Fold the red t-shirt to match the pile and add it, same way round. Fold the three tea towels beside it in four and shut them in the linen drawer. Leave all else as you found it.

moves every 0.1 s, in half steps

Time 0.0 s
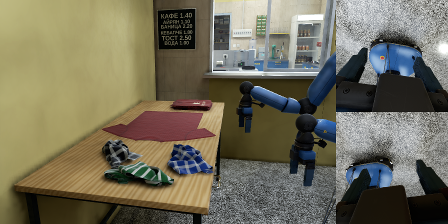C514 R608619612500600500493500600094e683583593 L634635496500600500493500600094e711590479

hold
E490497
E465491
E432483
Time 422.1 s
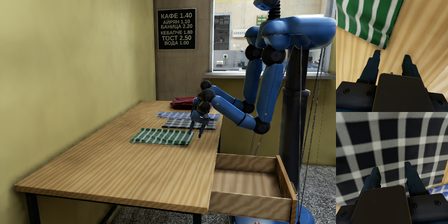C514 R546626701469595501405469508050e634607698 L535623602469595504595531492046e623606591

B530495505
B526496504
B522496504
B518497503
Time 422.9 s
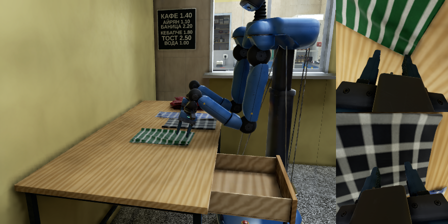C514 R528626703470595501405470506050e617607702 L520623604469595504595531494046e607606595

hold
hold
hold
hold
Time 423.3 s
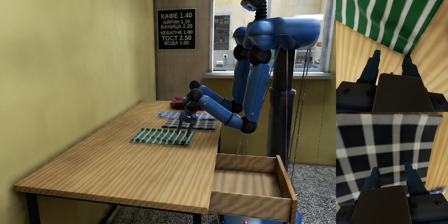C514 R529625703469595501405469506050e618607701 L520623604469595504595531494046e608606595

R491502488500502498500 L490502505500502498503
R480504473500504494500 L478504507500504494500
R465506452499506488500 L461508514497506490500
R450508435499508484500 L445514519497508484500
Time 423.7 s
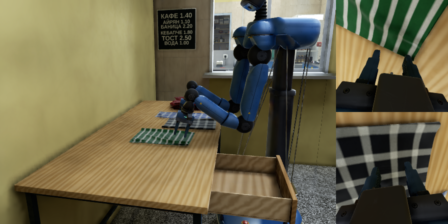C514 R525626697474597501404474509050e611606701 L516624606473596503596527491049e601606596

R442510425497508484500 L435516522497508482500
R439512421497510482500 L431516524497510482500
R441512421497510482500 L433514524497510482500
R443510421497510482500 L435514524497510484500
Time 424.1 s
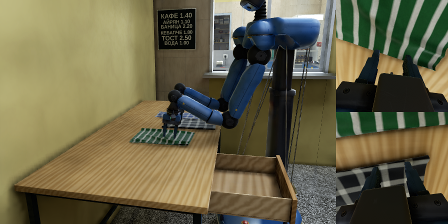C514 R511629680487599501402487516050e591601695 L501628611488599502598512483049e581600599

R443508423497510484500 L437514524497510484500
R446508427497508486500 L441512521497508486500
R461508446499506488500 L455510517497506490500
R476504467500504492500 L473506510498504494500
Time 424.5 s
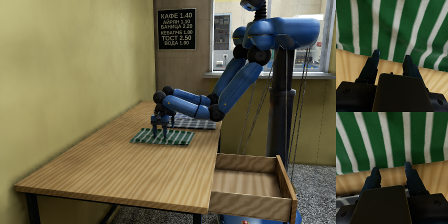C514 R500631665499600501403499523050e575591687 L488631615499600500597501477049e566591602

R489500485 L488500505
L498498502500500500500
hold
hold
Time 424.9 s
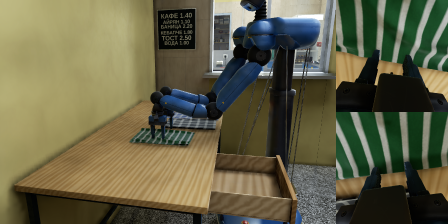C514 R499631663501600500403500523050e573590686 L487631616500600500597500476049e564589603

hold
hold
R500510498 L504512500
R500522496 L506522502
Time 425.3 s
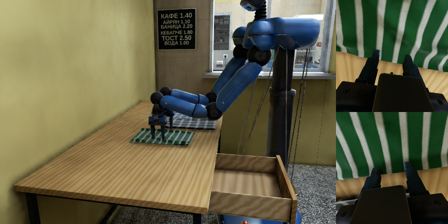C514 R498632663500600500403500523050e573590686 L487632616500600500597500476049e564589603

R502524496 L504524502
R500520498 L502520502
R500518500 L500518502
R500514500500500500497 L500514500
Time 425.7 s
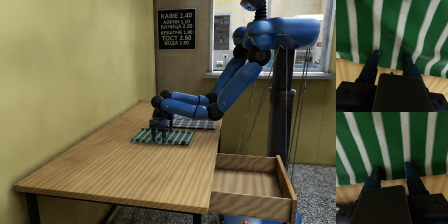C514 R498637663501600500403500523050e574590686 L487637616500600500597500476049e565590603

hold
R500504500 L500502500500500500497
L500504500
hold
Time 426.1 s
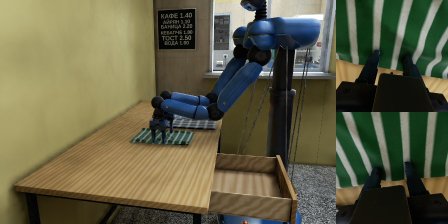C514 R498638663500600500403500523050e574590686 L487638616500600500597500476048e565590603

L500504500500500500509
hold
hold
hold
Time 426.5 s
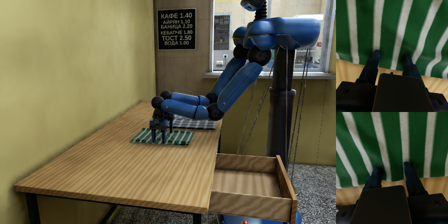C514 R498638663500600500403500523047e574590686 L487638616500600500597500476047e565590603

hold
hold
R500504500500500500497 L500502500500500498497
hold
R500504500500500500497
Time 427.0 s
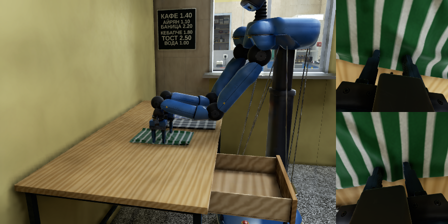C514 R498638663500600500403500523042e574590686 L487638616500600500597500476048e565590603

hold
R500504500500500500497 L500504500502500500497
hold
R500504500500500500497 L500502500500500500497
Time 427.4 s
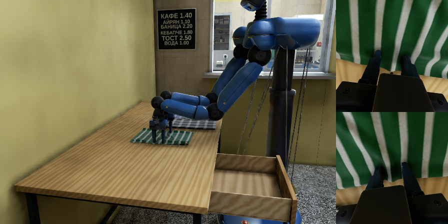C514 R498638663500600500403500523037e574590686 L487638616500600500597500476040e565590603

hold
R500504502500500500497 L500504500500500500497
hold
R500504500500500500497 L500502500500500500497
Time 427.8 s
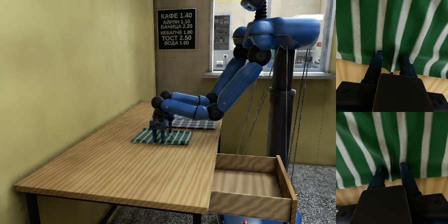C514 R499638663500600500403500523032e574591686 L487638616500600500597500476034e565590603

hold
R500504500500500500497 L500504500500500498497
hold
R500504500500500498497 L500504500500500500497
